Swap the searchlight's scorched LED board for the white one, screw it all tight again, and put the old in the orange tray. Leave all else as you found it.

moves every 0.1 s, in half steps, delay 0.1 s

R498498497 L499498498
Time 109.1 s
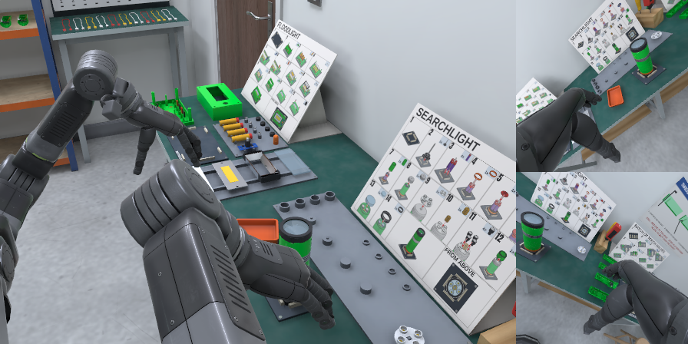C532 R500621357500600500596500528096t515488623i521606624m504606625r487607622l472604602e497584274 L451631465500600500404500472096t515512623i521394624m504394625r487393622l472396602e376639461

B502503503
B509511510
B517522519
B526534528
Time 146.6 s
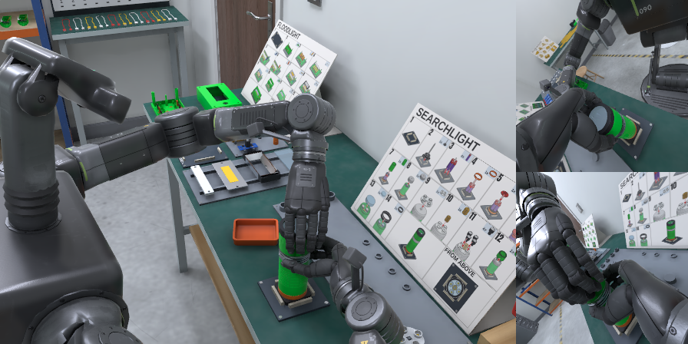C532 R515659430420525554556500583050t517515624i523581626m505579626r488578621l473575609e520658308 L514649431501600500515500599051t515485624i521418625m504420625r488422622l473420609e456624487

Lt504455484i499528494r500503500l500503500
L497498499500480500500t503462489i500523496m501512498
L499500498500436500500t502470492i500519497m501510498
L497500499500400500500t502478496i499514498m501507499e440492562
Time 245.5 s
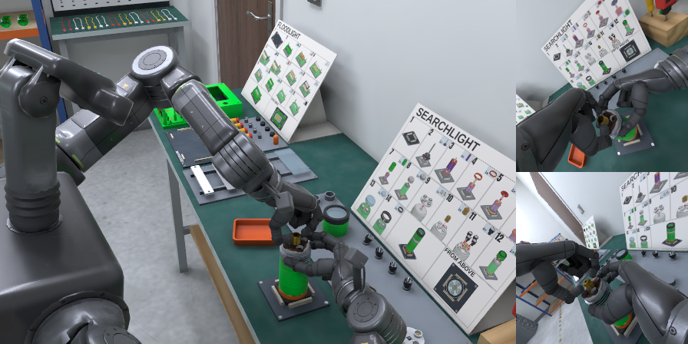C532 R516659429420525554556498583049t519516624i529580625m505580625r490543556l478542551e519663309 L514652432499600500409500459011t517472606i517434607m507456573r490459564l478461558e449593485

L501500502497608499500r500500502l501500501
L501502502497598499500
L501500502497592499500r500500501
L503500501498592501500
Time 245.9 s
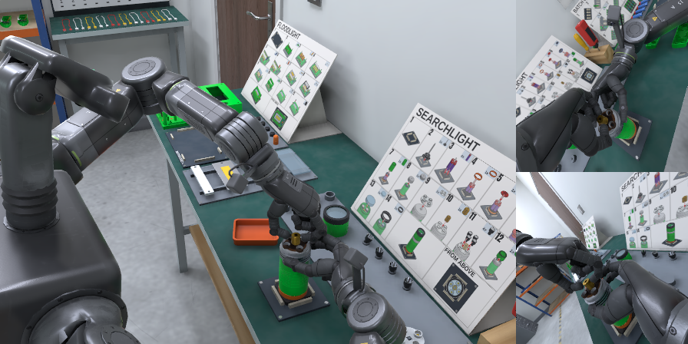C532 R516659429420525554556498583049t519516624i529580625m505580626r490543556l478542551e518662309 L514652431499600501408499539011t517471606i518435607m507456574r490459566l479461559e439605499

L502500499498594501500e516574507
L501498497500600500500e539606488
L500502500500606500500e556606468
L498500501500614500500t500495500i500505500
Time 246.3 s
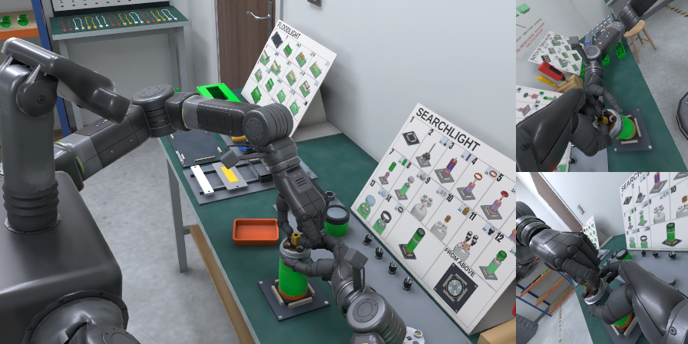C532 R516659429420525554556498583049t519516624i529580625m505580626r490543556l478542551e518662309 L515652431500600501454499589010t517471606i518435607m507456574r490459566l479461559e446623497

L497502499500622500500
L498496497500598500500
L499498498500550500500t500498500i500499500
Lt500501499i500501499
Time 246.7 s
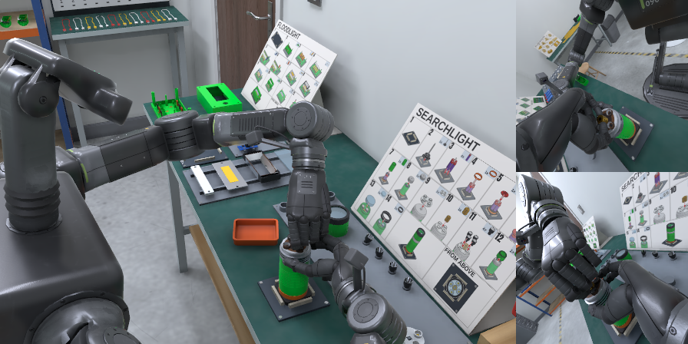C532 R516659429420525554556498583049t519516624i529580625m505580626r490543556l478542551e518663309 L515653431500600500513500599005t518467607i518439608m507456574r490459566l479461559e455626488

L497500502t500498498i501504498m500500498r500500498l500500499
L498500501501500502500t500496497i501508497m500500497r500500497l500500497
Lt501495497m500500497
Lt501494497i501508497m500500497r500500497
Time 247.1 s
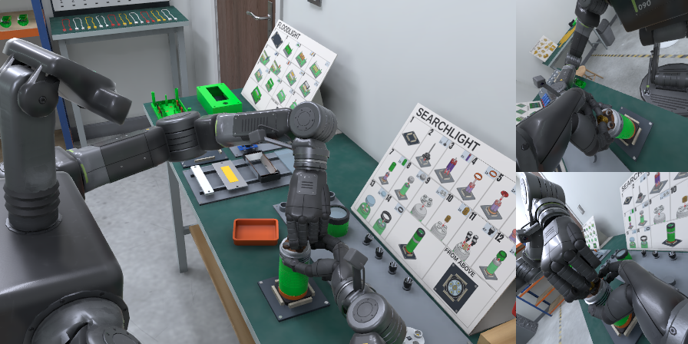C532 R516659429420525554556498583049t519516624i529580625m505580626r490543556l478542551e518663309 L515653431500600500516500599004t517467606i518440607m507456572r490459564l479461558e457626487

Rt500548481i493473494m501474491 Lt501493497m500500497r500500497l501499498
Lm500500497l501499498
L498500504500470500500m500500497r500500497l501499498
L499500505502424499500m500500497l500500498e452496552
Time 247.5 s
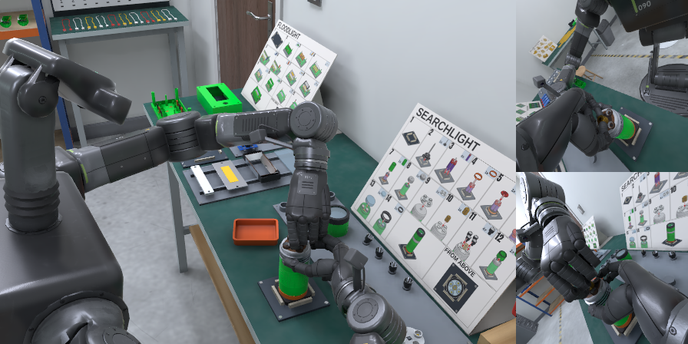C532 R516659429420525554556498583049t519516624i529580625m506580625r490543556l478542551e518663309 L515653431499600500509500600003t518467606i518440607m507456568r490459560l479460555e456626488

L499500505501394497500
L499500505499388498500m500500497r500499497l500500498
L498500504497390499500e445466545
L497498502499394498500
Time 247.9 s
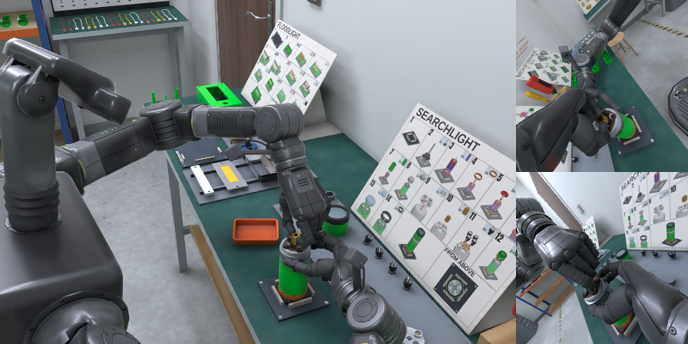C532 R516659429420525554556498583049t519516624i529580625m506580625r490543556l478542551e519663309 L515653431499600501439499579003t518467606i518440607m507456564r490459557l479460552e444622499

L497498502499400498500t500494497m500499498r500499499l500499499
L497498502499398498500e500468496
L497498502500398500500
L498498501500394500500r499499499l500499499
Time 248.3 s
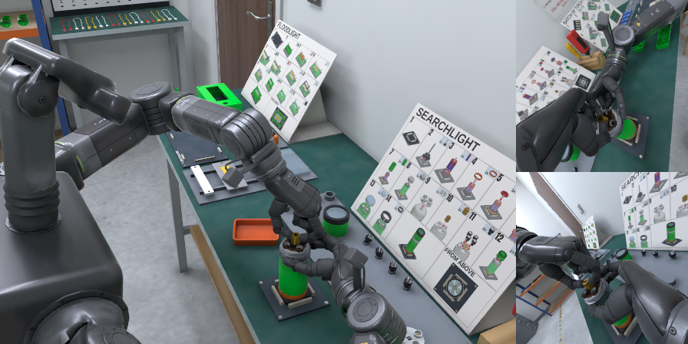C532 R516659429420525554556498583049t519516624i529580625m506580625r490543556l478542551e519662309 L514653432499600500402499521004t518466606i518440608m507455562r490458557l478459551e443615499

L497500499500386500500
L497498499500380500500
L497498499500380500500e565454418
L496500498500378500500e553412402
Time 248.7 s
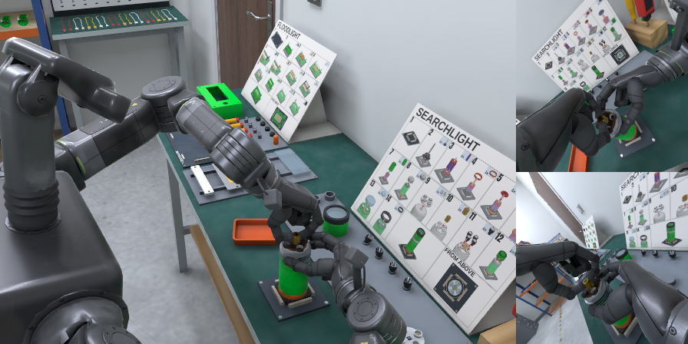C532 R516659429420525554556499583049t519516624i529580625m506580625r490543556l478542551e519662310 L514653432500600499417499444004t518467606i518441608m507455562r490457556l478458551e454607487

L496500498501378502500e537382384
L498500501501378502500e529398382
L499498503500378500500e537472407
Rt501548481i492472493 L499500503500378500500
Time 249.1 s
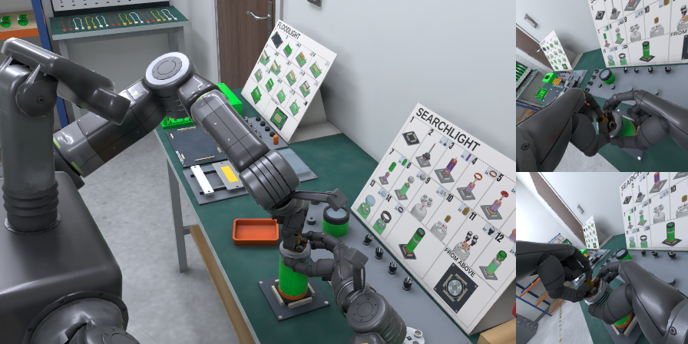C532 R516659429420525554556498583049t519516624i529580625m506580626r490543556l478542551e519663310 L514652431501600500486500401004t517467606i518441608m507455562r490457556l478458551e461591466

L498500501498378501500e537522433
L498500501498392501500e522496435
L498500501498416501500t501494497e510486447
L498500501497446499500t501497499i501503499
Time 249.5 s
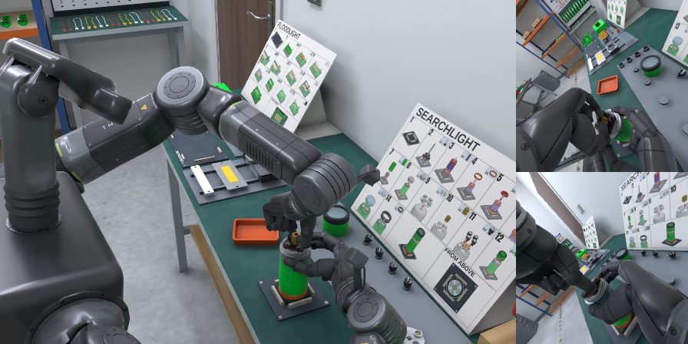C532 R516659429420525554556498583049t519516624i529580625m506580625r490543556l478542551e518662310 L514652431500600501556501417004t517467606i518441608m507455562r490457556l478458551e466592454

L499498503t500501500i500500499
Li500499500
L499496503t500502500i499498500
L498498501497530502500t501502499i500497500e497500511
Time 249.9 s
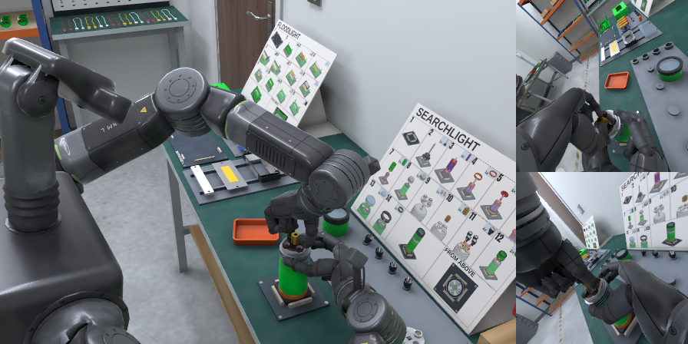C532 R516659429420525554556498583049t519516624i529580625m506580625r490543556l478542551e519662310 L514652431501600501564500423006t516469607i518440608m507455562r490457556l478458551e467592453

L498498501497578502500t501503499i500496500e493508539
L498500501498614501500t500503500e480504564
L498498501497624499500t500502500
L499500503500628500500t500500501i499499500m500501504r500502502l500501501e455472569
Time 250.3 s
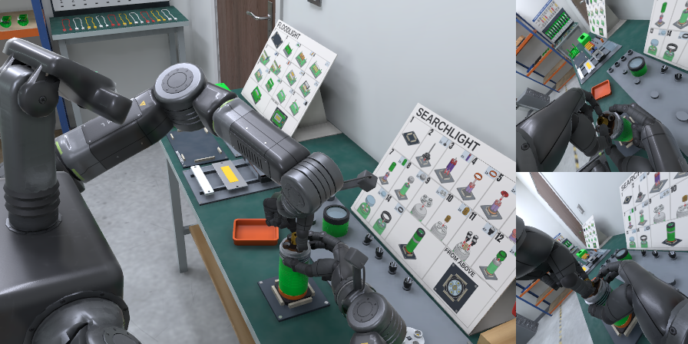C532 R516659429420525554556498583049t519516624i529580625m506580625r490543556l478542551e519663309 L514652432500600499503499400012t517472606i518436608m507455562r490457556l478458551e463592464

L499496503500626500500t500499500m500502507r500502506l501502505
L498500501500626500500m500502508r500500505l500502504
L498502501500628500500i500499500m500500506r500501504l501502506
L501500502500624500500m499499505r500500502
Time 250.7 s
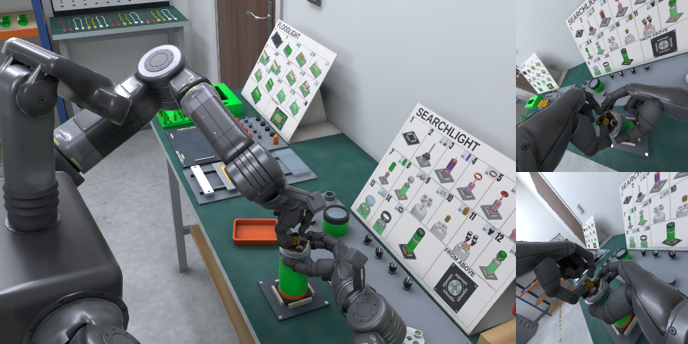C532 R516659429420525554556498583049t519516624i529580625m506580625r490543556l478542551e519662309 L514652432499600500424500435010t517471606i518435608m507457570r490459561l478460555e452591481

L500500500498624501500r500500502l501501504
L500500500498616501500r500500502e444546576
L501500502497606499500m500500501r500500502
L501500502497600499500r500500502
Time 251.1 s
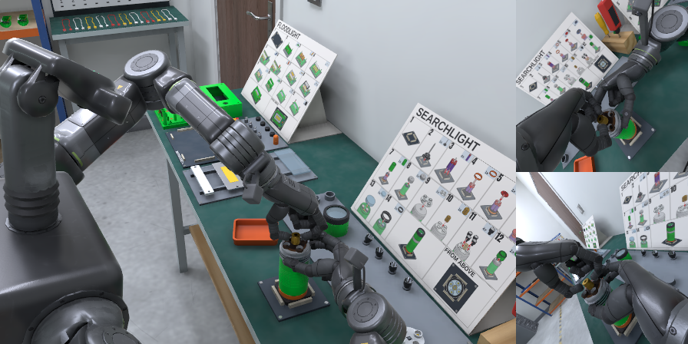C532 R516659429420525554556498583049t519516624i529580625m506580625r490543556l478542551e519663309 L514652432499600501401499510011t517471606i518434608m506456573r490459564l479461559e441599496

L501500502497596499500r500500502
L502500499498596501500
L502498499498596501500e524588502
L501500497498602501500e545616482
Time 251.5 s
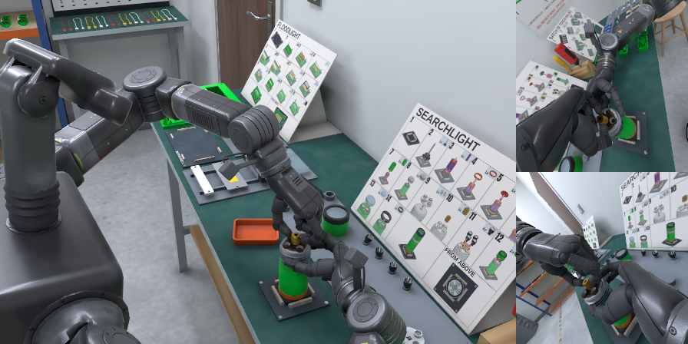C532 R516659429420525554556498583049t519516624i529580625m506580625r490543556l478542551e519663309 L515652432500600501423499564011t517471606i518434608m506457574r490459566l479461559e439608500

L500502500498608501500t500498500i500502500
L499502498500618500500t500495500i500505500
L499500498500620500500
L496500498500584500500i501505500
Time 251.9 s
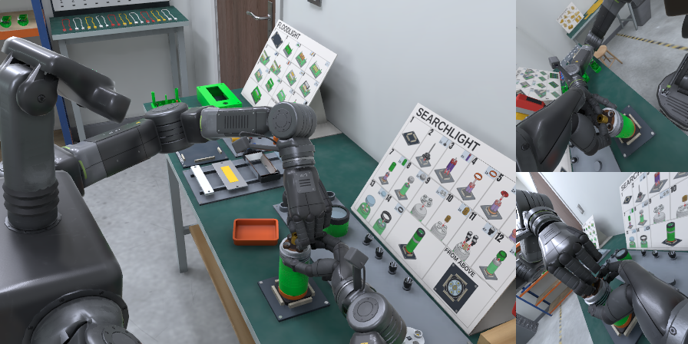C532 R516659429420525554556498583049t519516624i529580625m506580625r490543556l478542551e518662309 L515653431500600500498500600005t517468606i518438608m506457574r490459566l479461559e453625490

L497500499500538500500i500501500
Lt500502499i500502499
Lt501499498i501504497m500500498r500500498l500499498
L498498501t501495497i501507496m500500497r500500497l501500497
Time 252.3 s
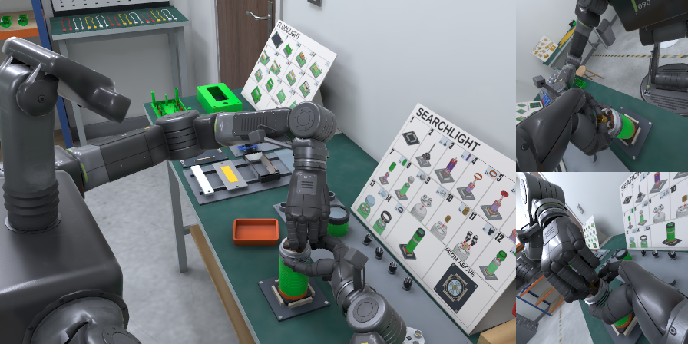C532 R516659429420525554556498583049t519516624i529580625m506580625r490543556l478542551e518662309 L515653431500600500515500599005t517468606i518439608m506457573r490459565l479461559e456626487

Lt501496498i501506497m500500497
Lt500497500i500504499m500500497r500500497l501499497
L498498501500480500500t500499500m500500497r500500497l501500497
L498498501500436500500m500500497
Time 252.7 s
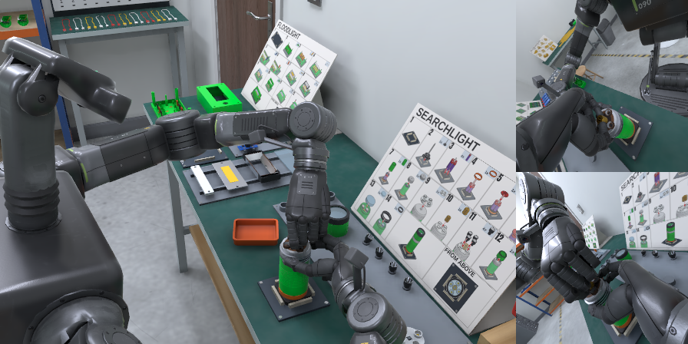C532 R516659429420525554556498583049t519516624i529580625m506580625r490543556l478542551e518662309 L515653431500600500514500599004t518467606i518440607m506456570r490459562l479460556e456626487

L499498503500400500500t500498499m500500497r500499497l500500498
L498498504500388500500m500500497e436480560
L497498502499390498500t501496498i501504498r500499498
L497498502499396498500i501505498m500499498r500499498l500499499
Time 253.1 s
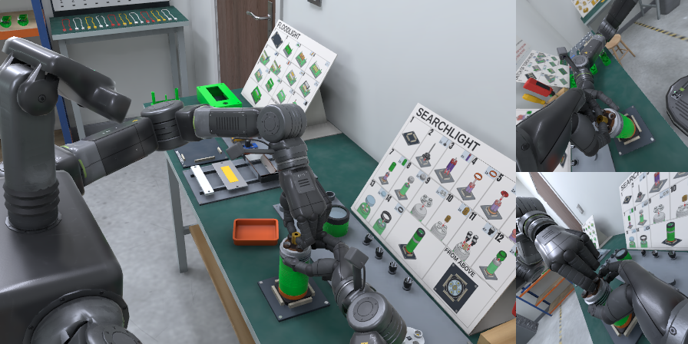C532 R516659429420525554556499583049t519516624i529580625m506580625r490543556l478542551e518662309 L515653431499600501443499582004t517467606i518440608m506456566r490459559l479460553e444622498

L498498501499398498500t501495497i501506497m500499498l500499498
L498498501500400500500t501494497i501507496m500499498r500499498
Rt502548481i491471493 L497498499500400500500l500499499
L497498499500398500500l500499499
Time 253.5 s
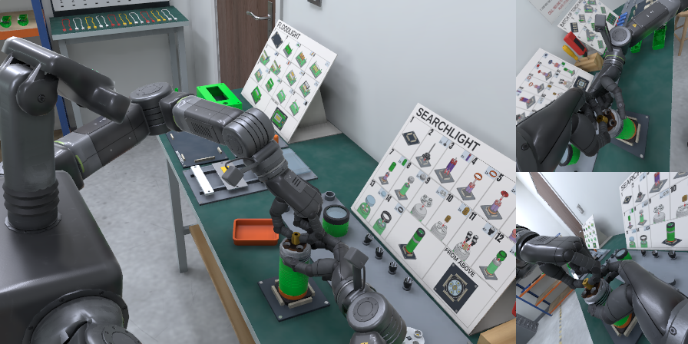C532 R516659429420525554556498583049t519516624i529580625m506580625r490543556l478542551e518662309 L515653432499600500403499526004t517467606i518440608m506455563r490458557l478459551e442614499

L497498499502390499500m500500499r499499499
L497498499502382499500
L497498499502378499500
L497498499501380502500e561444411
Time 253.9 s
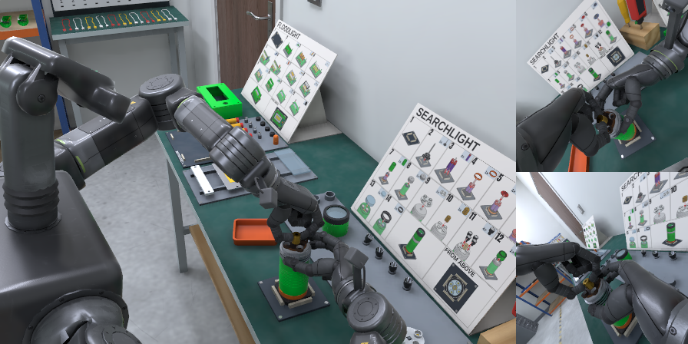C532 R516658429420525554556498583049t519516624i528580625m505580625r490543556l478542551e518662309 L514653432500600498413499450004t517466606i518440608m506455563r490457556l478458551e452608488

L497498499501380502500e549408395
L497498502504390502500e530400395
L497498502503410501500e521430412
L498496504503440501500
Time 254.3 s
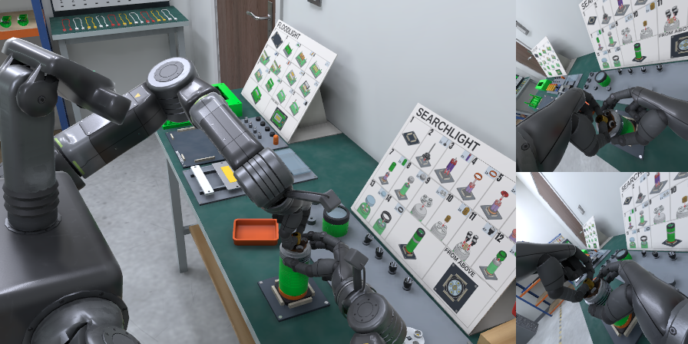C532 R516658429420525554556497583049t519516624i528580625m505580625r490543556l478542551e518663309 L514653431500600499471499404004t518466606i518440607m506455563r489457556l478458551e460592470

L498494504501472502500
L499494503501490502500
L499492503
L499492503500500500500
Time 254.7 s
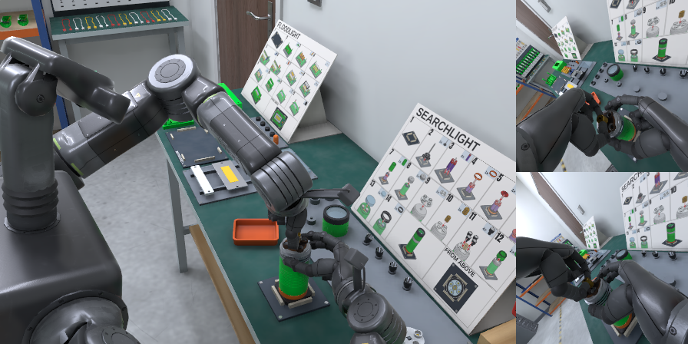C532 R516658429420525554556497583049t519516624i528580625m505580625r490543556l478542551e518662310 L514652431500600500484500401004t518467606i518440607m506455563r489457556l478458551e461591467

hold
hold
hold
R497508499t500528493i495484498m501485496 L498488501e494484494
R497504499t500503500i499498500m500498500 L498478501e489472490
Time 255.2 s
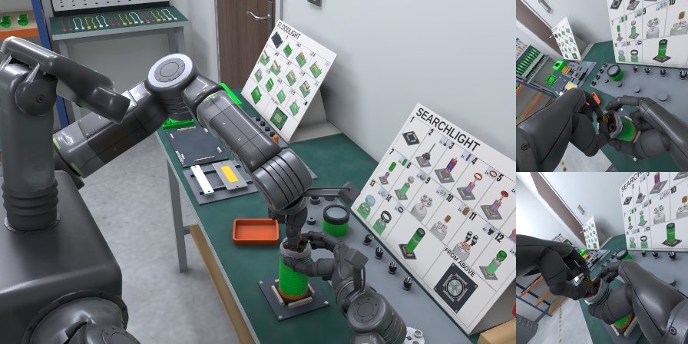C532 R516658429420525554556498583049t519516624i528580625m505580625r490543556l478542551e518662309 L514651431500600500483500401004t518467606i518441607m506455563r489457556l478458551e460590466

R497500499t500499500i500501500m500501500 L498464501e483460487
R498498501t500499500i499502500m500502500 L495452503500504500500e480460491
R497496499t500499500i499502500m500502500 L489438516500514500500e463446504
Rt500499500i499502500m500502500 L479430534500524500500e444444527
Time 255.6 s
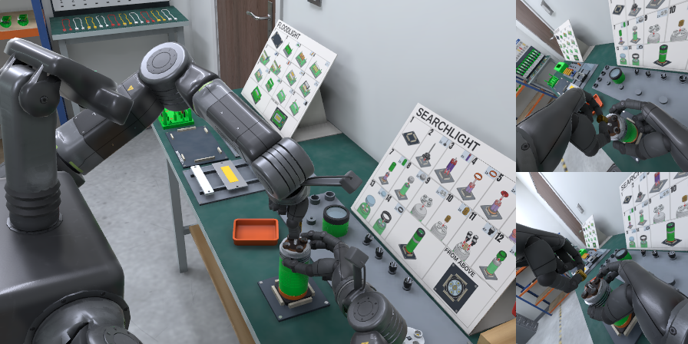C532 R516659429420526554555499583055t519512625i529582625m505582626r490543556l478542551e519662309 L514644432500600500481500402004t518467606i518440607m506455563r489457556l478458551e456581465

Rt499492499i498507500m501507500r500499502l500499501 L463446567500534500500e427462568
R498498501t498491500i497510500m501510500r500498506l501498505 L450472591500542500500e414488601
R509492495t497494500i496508500m501508500r500499505l500499504 L445490606500550500500e400508620
R521488488t498499500i497501500m501502500r500499503l500499503 L443498607500554500500e392530622
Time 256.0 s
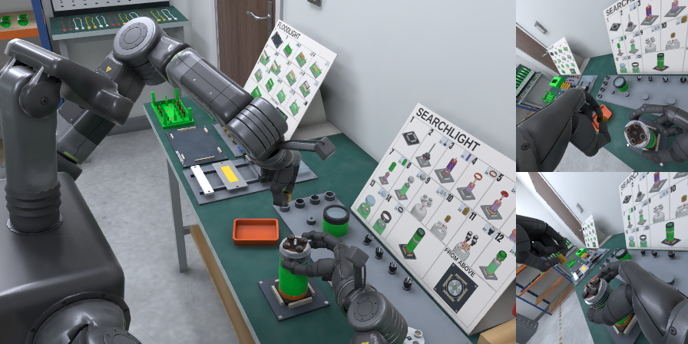C532 R516658429420526554555500583070t517505624i526591626m506590626r490541559l478540554e519661309 L507635446500600500457500409004t518467606i518440607m506455563r489457556l478458551e438576483

R532480476497500499500t498502500i498496500m500497500r500498504l501498503 L444498604500558500500e383552620
R537476473495502496500i499495500m500495500l501498503 L444498604500560500500e372564608
R534472475488508488500 L445500606500562500500e363570590
R525470480480512482500t500503500i500498500r500501503l500501503 L445500606500562500500
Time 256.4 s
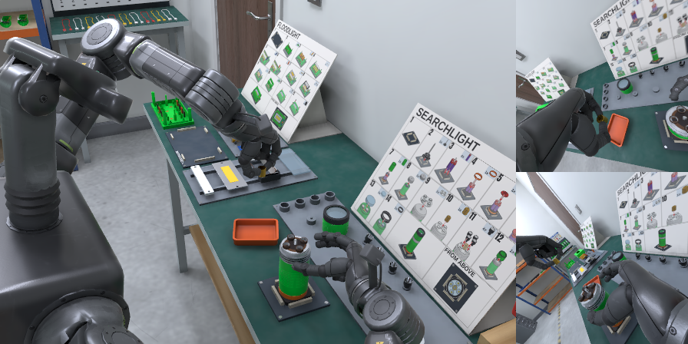C532 R523655424421529554557501582067t515506624i524588625m506588626r490539564l479538557e520657306 L496635467500600500425500434004t518467606i518440607m506455563r489457556l478458551e412588505

R517464485472514477500t500505500i500495500m500495500 L444498604500562500500
R512464488471514475500 L443498607500562500500
R505466492471514475500t500504500i500498500m500498499 L445498606502560499500
R502466496474516476500t501519498i499491499m500491498r500500498l501500498 L445498606502556499500
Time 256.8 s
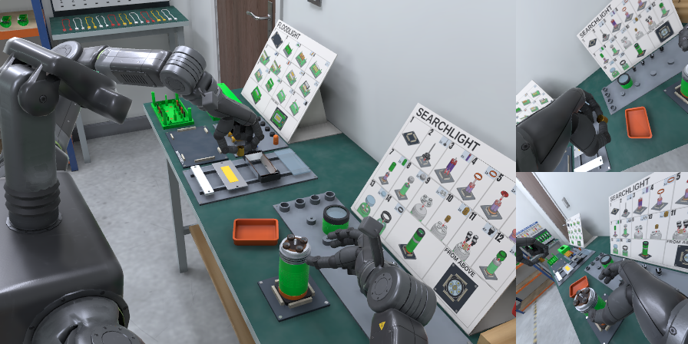C532 R527649422432550554565506576058t515510624i524583625m506583626r490540566l478539560e524644304 L485635488500600499404499472004t518467606i518440607m506455563r489457556l478458551e387604513

R497466499474516476500t500504500i500497500m500497499r500500499l501500500 L448498599502550499500e432540499
R496468500472514477500t500497500i501500500m500500501r500499500 L452498595501544502500
R492470502471514475500i501504501m500504501r500500501l500500501 L459498579503534501500
R490470503471514475500i500502500 L467500562501524502500
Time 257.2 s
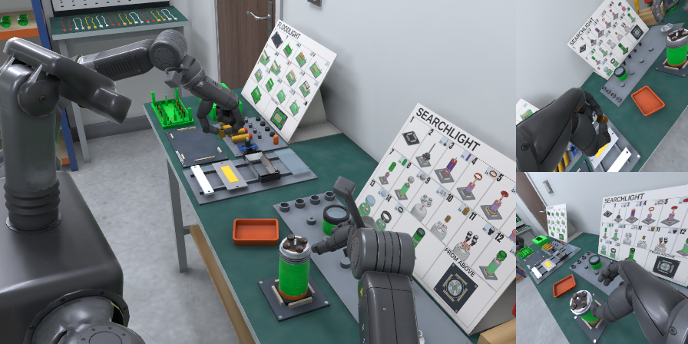C532 R527643421448570548573508567051t515515624i524581625m506581625r490540566l479539560e527635308 L474635508500600499400500504004t518467606i518440607m506455563r489457556l478458551e376611513

R485472507474514476500 L476498545500516500500
R482474509474514476500 L482496532500510500500
R477480512472514477500 L489498516
R476482515471516475500
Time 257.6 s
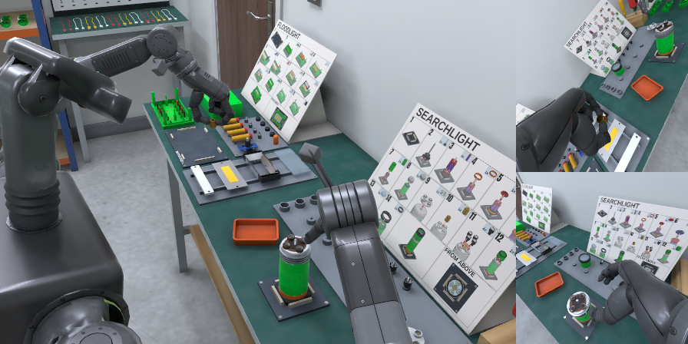C532 R525639423466586538581507558055t515512624i524582625m506582625r490540566l479539560e531626319 L470635518500600499401500515004t518467606i518440607m506455563r489457556l478458551e374613513

R474488516471516475500 L499498498
R473490517473514474500
R471494518474514476500
R469496519472514477500e495438585
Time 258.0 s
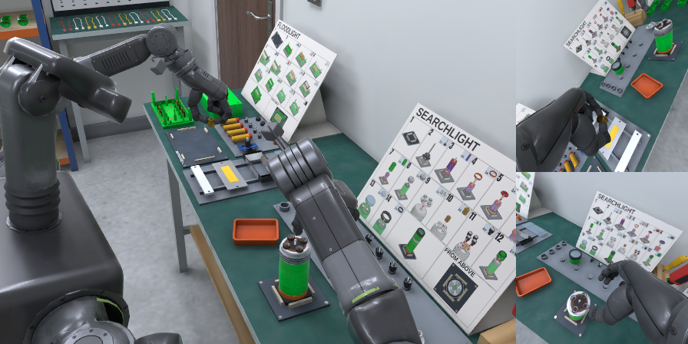C532 R521637426485596523588503548055t515511624i524582625m506582625r490540566l479539560e533616335 L470635518500600499401500515004t518467606i518440607m506455563r489457556l478458551e374613513

R466500521472514477500e487432587
R464502522474514476500e479428588
R472512515480510482500e482448563
R485518507489506490500e486468534
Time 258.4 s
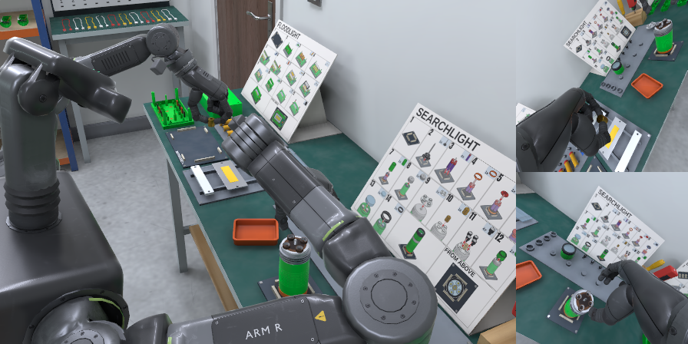C532 R515638430502600505592496539055t515511624i524582625m506582625r490540566l479539560e530602350 L470635518500600499401500515004t518467606i518440607m506455563r489457556l478458551e374612513

R495518499495504496500e493480511
R498510497e494486506
Re498494501
hold
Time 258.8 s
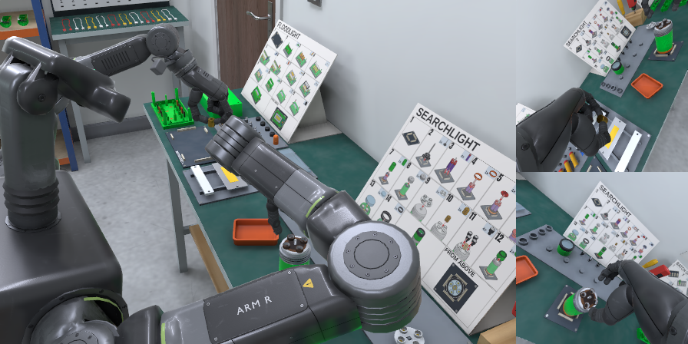C532 R514642430505600502593495537055t515511624i524582625m506582625r490540566l479539560e529600352 L470635518499600500401500515004t518467606i518440607m506455563r489457556l478458551e375613513

hold
hold
hold
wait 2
L501496495
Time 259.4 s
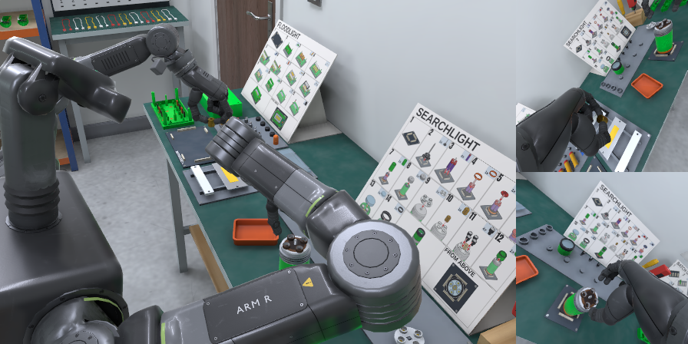C532 R514641430505600502593495537055t515511624i524582625m506582625r490540566l479539560e529599352 L470635518500600499401500515004t518467606i518440607m506455563r489457556l478458551e374612513

hold
Lt499494497i501507497
L500498496
hold
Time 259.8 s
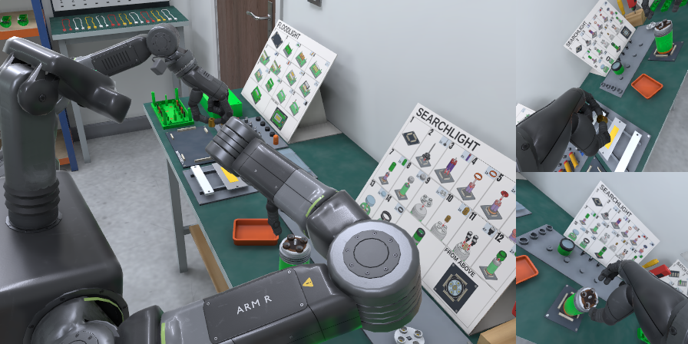C532 R514641430505600502593495537055t515511624i524582625m506582625r490540566l479539560e529599352 L470635518500600500401500515004t517466606i518440608m506455563r489457556l478458551e375612513

hold
R499510498500498500500
R498522497
R500534496501498502500
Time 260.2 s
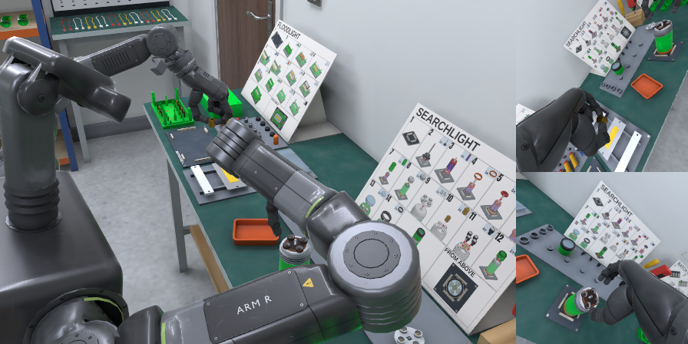C532 R514643430505600502593495538055t515511624i524582625m506582625r490540566l479539560e529600352 L470635517500600500401500515004t516466606i518440608m506455563r489457556l478458551e375612513

R500534496501498502500
R501532497
R499524498t500504500i500497500m500497500
R499516498t500506500i500495500m500495500
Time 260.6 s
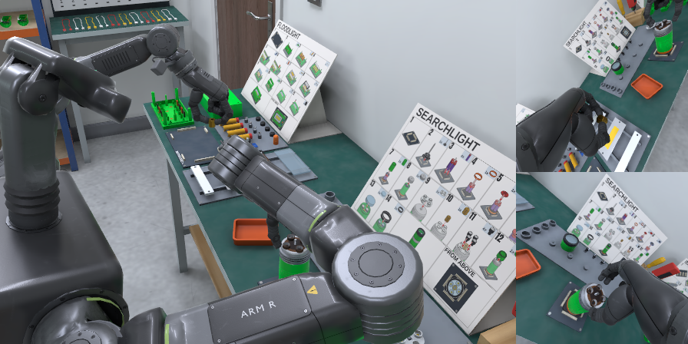C532 R514650430504600502592495538055t515512624i524581625m506582625r490540566l479539560e530604352 L470635517500600499401500515004t516466606i518440608m506455563r489457556l478458551e375612513

R498508497i500495500m500495500
R500504496t500505500i500495500m500495500
Rt500504500i500495500m500495500
Rt499500500i500499500m500499500
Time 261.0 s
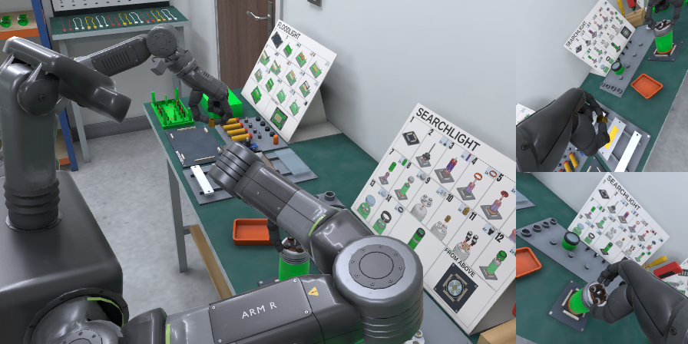C532 R514652430504600502592495539044t515517625i524576626m506576626r490540566l479539560e530605352 L470635517500600499401500515004t516466606i518440608m506455563r489457556l478458551e375612513

Rt500505499i500498499m500498499r500500498l500500498
Rr500500497
Rt500507499i500497500m500497499l501500497
Rr500500497
Rr500500497l501501497
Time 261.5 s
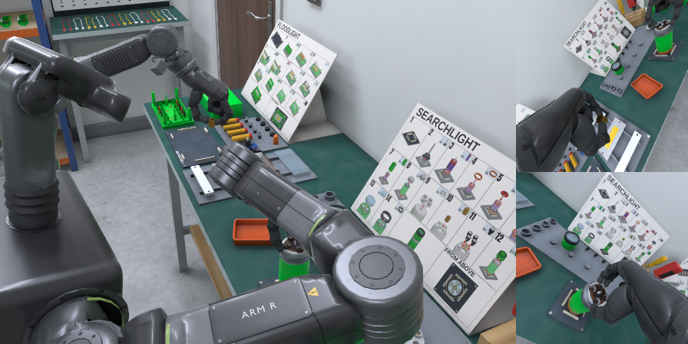C532 R514652430504600502592495539043t515517624i524576625m506576625r490540563l479539557e530605352 L470635517500600499401500515004t516466606i518440608m506455563r489457556l478458551e375612513

hold
R499494498t500505500r500501498
R499486498r500501498l500501498
R501476497
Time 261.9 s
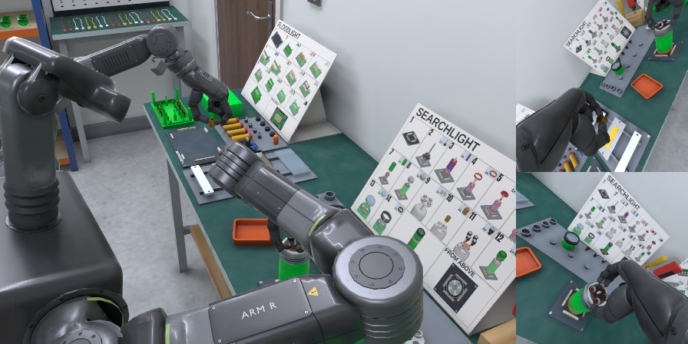C532 R514651430504600502592495538043t515518624i524576626m506576625r490541560l479540555e530605352 L470635517500600499401500515004t516466606i518440608m506455563r489457556l478458551e375612513

R501464497
R497448502
R493432511500502500500e481446511 Le500502500
R484434535500506500500e467432539
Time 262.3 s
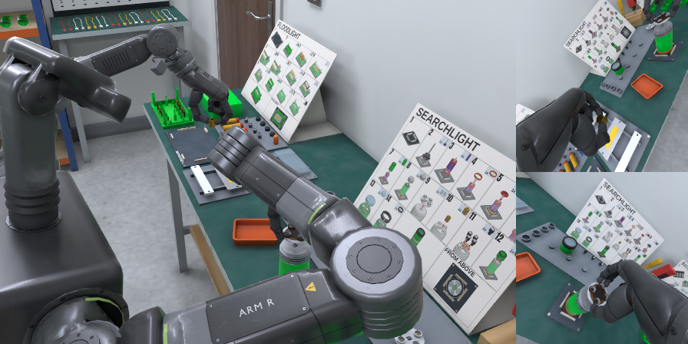C532 R513642431504600502592495538043t515518625i524575626m506576625r490541559l479541553e528599352 L470635517500600500401500515004t516466606i518440608m506455563r489457556l478458551e375612513

R470452570500512500500e460444576
R460480597499516503500e447454605
R458500608499518503500e440470614
R459510607501520502500
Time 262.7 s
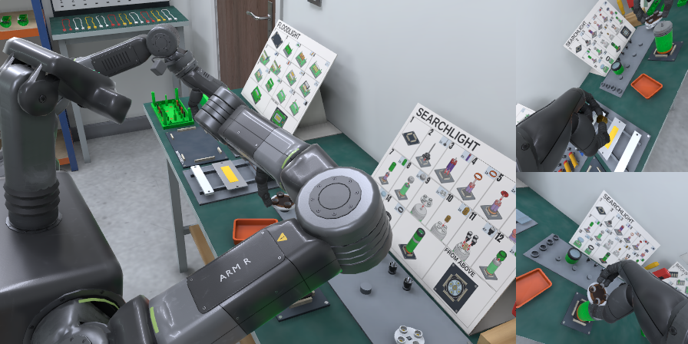C532 R508636446503600501595497530043t515518624i524575626m506576625r490541559l479541553e521590365 L470635518500600499401500515004t516466606i518440608m506455563r489457556l478458551e375613513

R459514602501522502500 Lt502494497
R460524599501522502500
R461540594501522502500
R469564575501520502500e442554589
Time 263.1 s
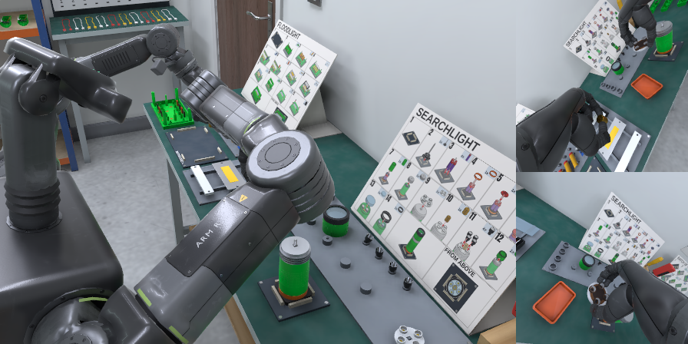C532 R498641470502600500599498514043t515518624i524575626m506576625r490541559l479541553e504592393 L470635518500600500401500515004t518467606i518440608m506455563r489457556l478458551e375613513

R478588553501520502500e458570570
R491600527501516502500t501505499i499497499r500501500
R496600509503514501500e496576528
R499580498503510501500e505568516
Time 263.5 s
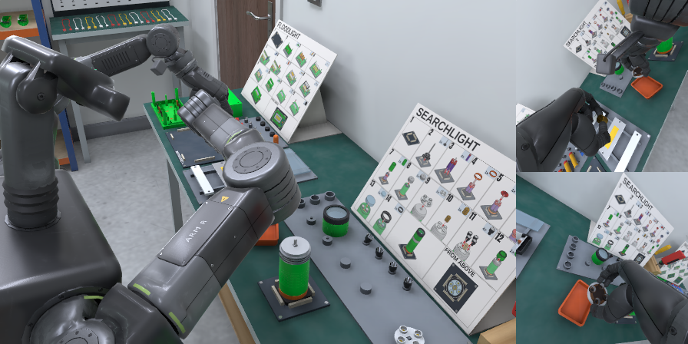C532 R495658477500600499600500503043t515518624i524575625m506576625r490541559l479541553e499602402 L470635518500600499401500515004t518467606i518440608m506455563r489457556l478458551e375612513

R498560497
R498538497
R498526497e500526504
R500516496e500524504
